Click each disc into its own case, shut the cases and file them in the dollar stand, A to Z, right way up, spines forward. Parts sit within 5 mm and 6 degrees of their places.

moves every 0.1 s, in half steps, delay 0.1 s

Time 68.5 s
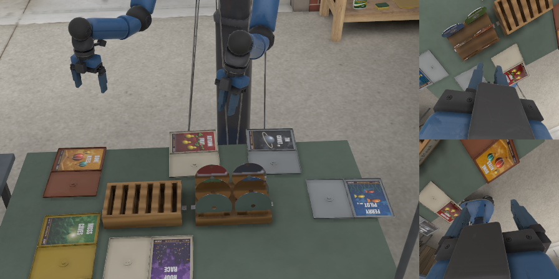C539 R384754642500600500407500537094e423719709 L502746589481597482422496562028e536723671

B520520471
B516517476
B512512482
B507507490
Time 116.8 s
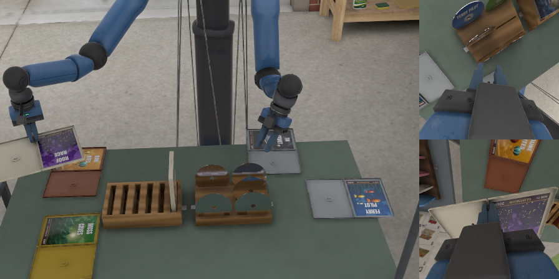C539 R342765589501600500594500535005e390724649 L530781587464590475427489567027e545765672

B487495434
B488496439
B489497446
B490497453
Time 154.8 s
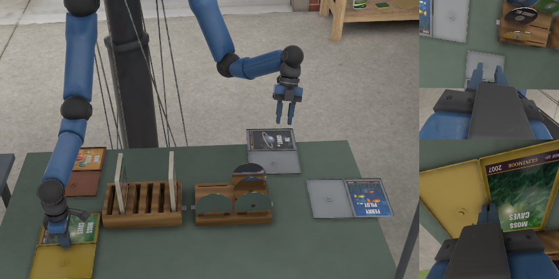C539 R374823522500600499494501600005e381748601 L554776614489590458401489504029e509759688

R497452519497470500500
R500456524497466500500
R504458525494466500500
R507460528493468502500
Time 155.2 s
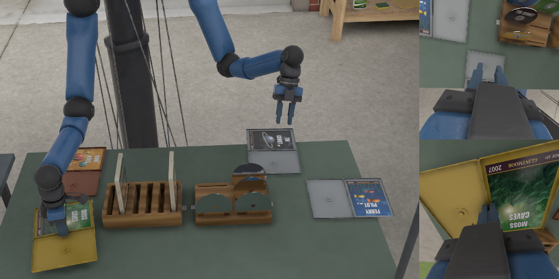C539 R374812526500600497474503596005e381753607 L554776615489590458401489504029e509759688

R510460528492468500500
R510460528490468499500
R510460528487470499500
R511458526484472499500
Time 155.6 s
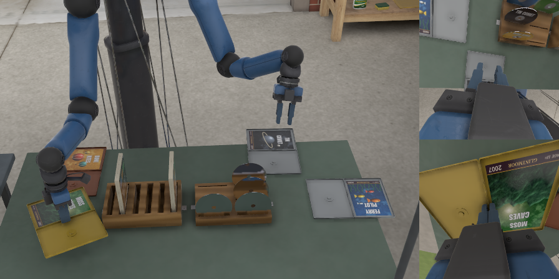C539 R376803532502600490451509586005e382758616 L554776614489590458401489504029e509759688

R513462525484474499500
R508478515492484500500
R502492504497494500500
R500500500
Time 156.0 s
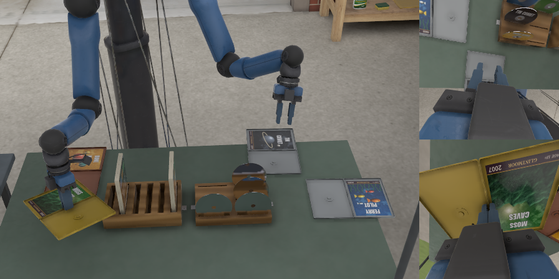C539 R378796537504598481436517575005e383762624 L554776615489590458401489504029e509759688

hold
hold
hold
B499502498
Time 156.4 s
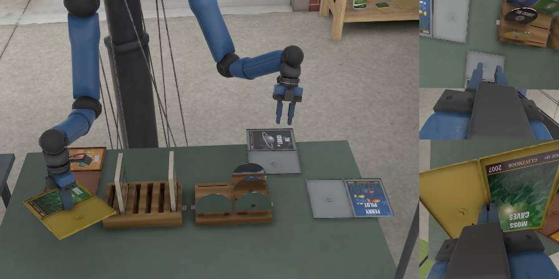C539 R378796536504598481436518574005e383762624 L554776614489590458401489504029e509759688

R500498500 B498505492
B497510482
B495515473
B493520464
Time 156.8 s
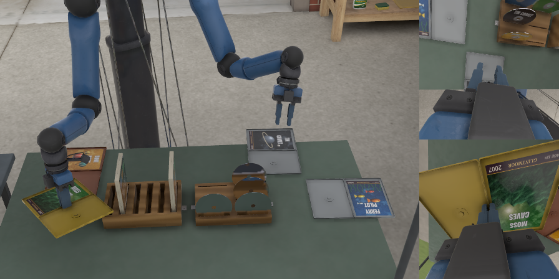C539 R375796539504598481438518576005e382762627 L553776613488590459401489507029e510759687

B492525456
B491529448
B490533441
B489536435
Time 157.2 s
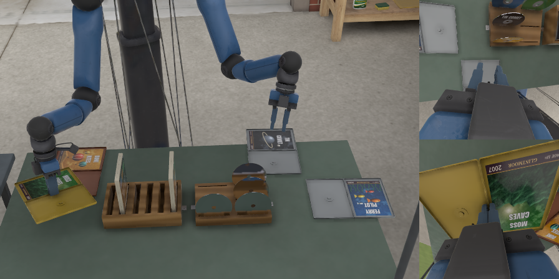C539 R361796555501598480448518584005e379762641 L547776604482590460403489519029e514759684

B489539430
B489541426
B488543423
B487544421
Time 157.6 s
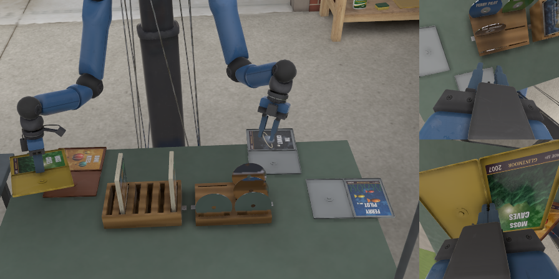C539 R343796584497598480467518593005e379762663 L535776593474590465409489540029e519759678

B487544420
B488544420
B488544421
B488543424
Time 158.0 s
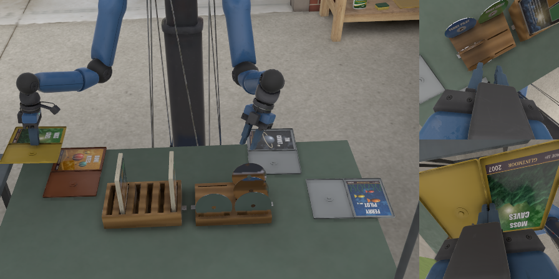C539 R330796621492598481490518598005e384762690 L519776583466590472421489561029e524759669

B488541427
B489538431
B490535437
B490531444
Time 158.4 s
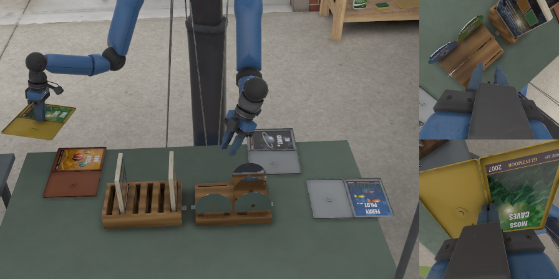C539 R327795657488598484513518598005e395762712 L502776577461590481437489577029e526759660

B491527451
B493522459
B494518467
B495513476
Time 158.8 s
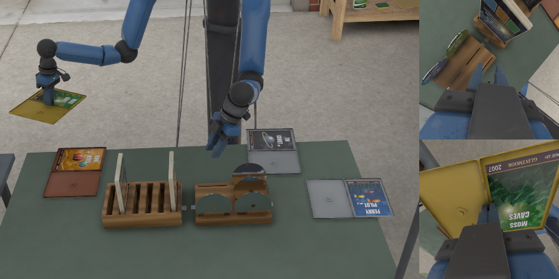C539 R329795681486598486528518594005e405762725 L490776576459590487449489586029e527759654

B497508485
B499503494
hold
hold
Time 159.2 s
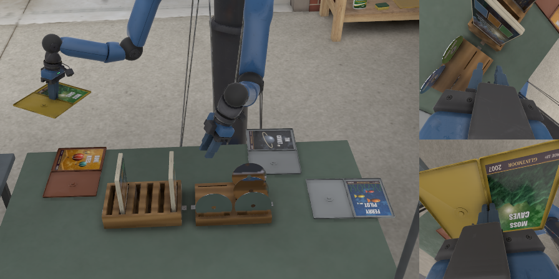C539 R331795689485598486532518593005e408762729 L486776576458590489454489588029e527759652

R530508484507486496500
R561514467512472492500
R573516459512468492500
R575516459512466492500
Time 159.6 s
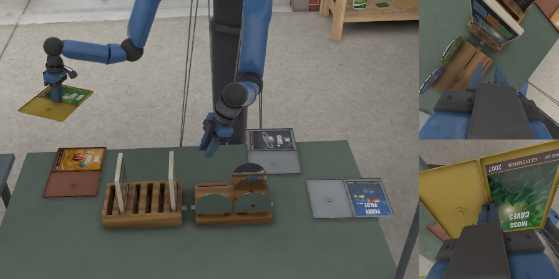C539 R337798686489599490523512597005e410763728 L486776576458590489454489588029e527759652

R575516459510464492500
R572516457508466493500
R572516457506466494500
R574514457505464496500
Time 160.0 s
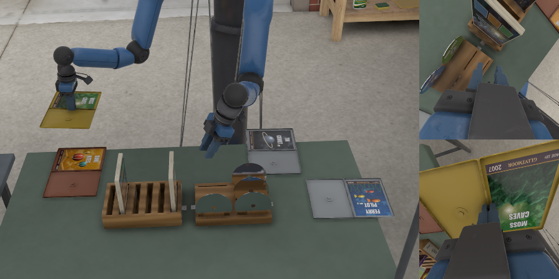C539 R353801676496600496497504600005e416764725 L486776576458590489454489588029e527759652

R576512456504464499500
R576512456503464497500
R575512458501464497500
R575510458501462497500
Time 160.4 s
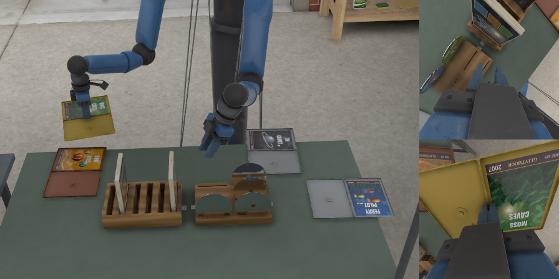C539 R370804667499600500470500595005e422766724 L486776576458590489454489588029e527759652

R575510458502462499500
R575510458500464500500
R577508460499464498500
R577508460499464498500 L504502494500502500500
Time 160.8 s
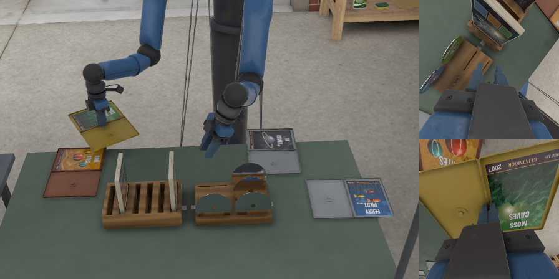C539 R386807657499600501444499583005e428766723 L486776576458590489454489588029e527759652

R576508462500464500500 L520510466496512501500
R576508462500464500500 L539520434492524503500
R576508462499464498500 L549528419493528504500
R576508462499464498500 L550530416491530505500
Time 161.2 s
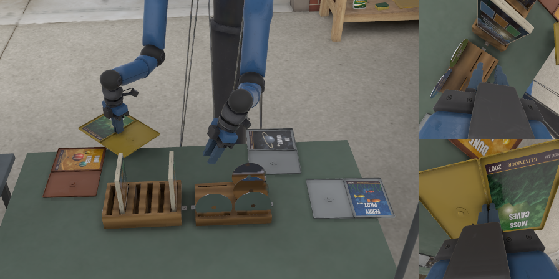C539 R403809649499600501424499565005e432766721 L490778569456589491462491592029e528756647

R577508464499464498500 L548534421489532504500
R576508469500464500500 L540540430489532504500
R575510471500462500500 L523546448491528503500
R572512470499462498500 L506548466492522503500
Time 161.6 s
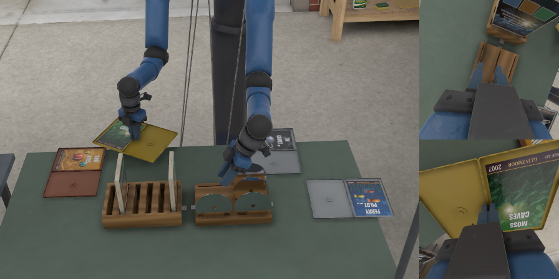C539 R420811641499600501409499541005e436766718 L500786551451587496486497599029e533746633

R566516472499464498500 L490548482494512502500
R562522477499464498500 L481542494497504499471
R555528482497464499500 L485524501
R544536486498466501500 L494506502
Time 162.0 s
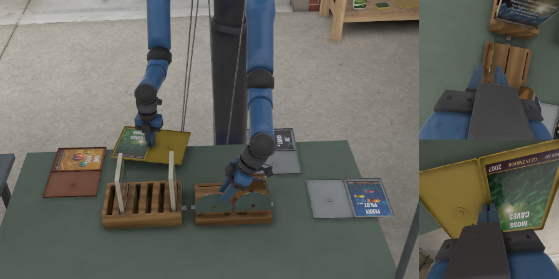C539 R435815635500600501401500513005e439765714 L499797546450587499496500600029e533741627

R525540492500478500500
R508538497500492500517
R501524502
R501508502
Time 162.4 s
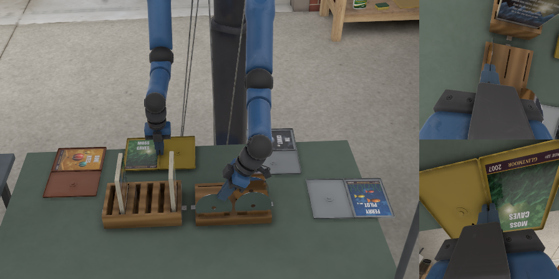C539 R441824633499600500400499496005e441764712 L498797546450587498496500600000e532741627

hold
hold
hold
hold
hold
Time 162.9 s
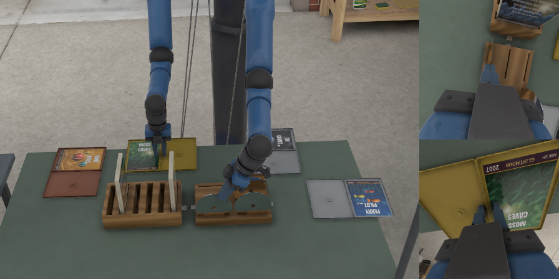C539 R441825633500600500400500497022e441764713 L498797546450587498496501600000e532741627

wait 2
L501494502
L501470502496500501500
L499442504492500501500
L497436511485496501500
R500496500 L497446522484490503500
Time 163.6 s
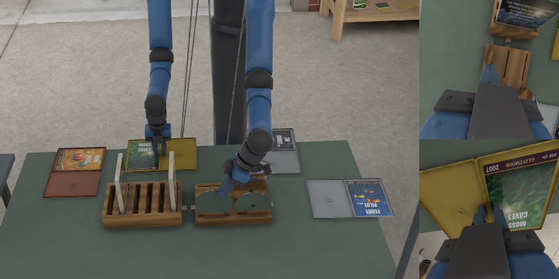C539 R441825633500600500400500497022e441764713 L499791547450587495496504600000e533743630

R501478497492502501500 L493464536494480508500
R506460494482506502500 L490480547509472514500
R512466492474512504500 L487492557516470516500
R515480489468514506500 L487498561518468515500
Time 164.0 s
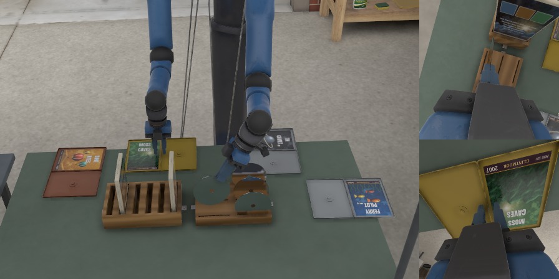C539 R442820632499600494400499499022e441765716 L497783554447584484482507598000e533753641

R516488491466514507500 L484504566518468515500
R517490494466514505503 L483508569516470516500
R518494496466514505500 L483508571516470516500
R518498496466514505505 L484510573518470515500
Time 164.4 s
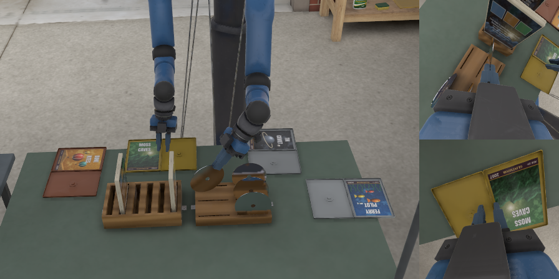C539 R445817630493595470401495510022e443768727 L494783568442579481459492591000e534761655

R516498499465512503500 L484512573518470515500
R513498502465512503500 L481512571518470517500
R508500504463512504500 L477512571518470517500
R504498505463510502505 L474512569518470515500
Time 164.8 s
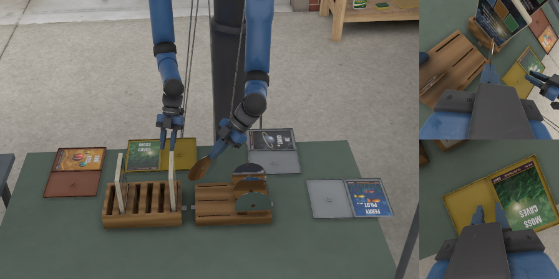C539 R449816630485584448402497522027e442770739 L490786584438575477441474576000e534767673

R498496507465508501500 L469514567518470515500
R492496507464508499503 L464516564518470517500
R483498506463508497500 L462518563518470517500
R475496506463506497504 L461518561518472517500
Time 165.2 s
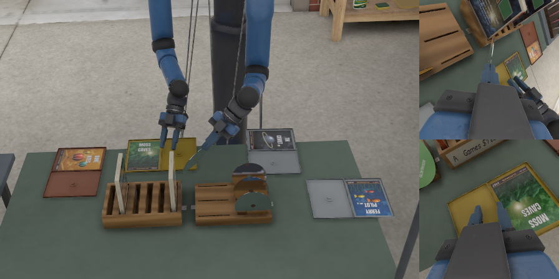C539 R448816631480566428404503529035e440770750 L484789599435571472429457556000e536770691

R461492504463502495500 L463516559519472519500
R449488504464500493504 L462516559519470519500
R438484504465498490500 L464518558519472519500
R432484504465494489504 L468518555517474520500
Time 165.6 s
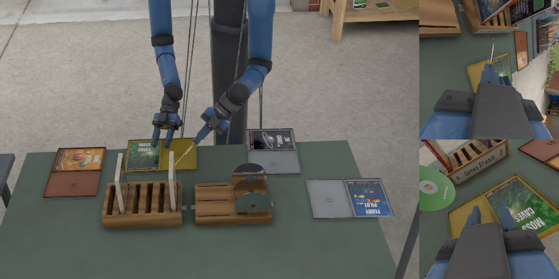C539 R440814632480545413405515529043e438769760 L475793612433566467426441532000e541769706

R434488505468492487500 L473516551516474518500
R439486507471494489505 L476516548516476518500
R439486512471494489500 L480518547517478520500
R439490518468494487500 L482520548518476522500
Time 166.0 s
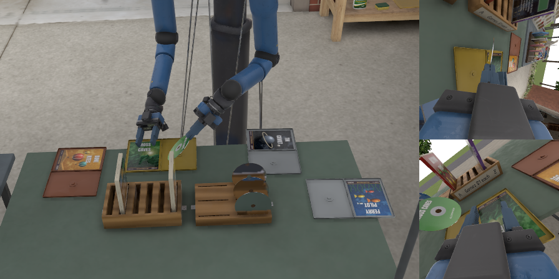C539 R426812633488524404406529519052e444768763 L469797624431561461431428510000e549766716

R437494527470492485500 L486524547518476523500
R440498535473488483500 L491528543519478525500
R446508541481484481500 L495532535521478525500
R453518549489480478500 L497536528520478523500
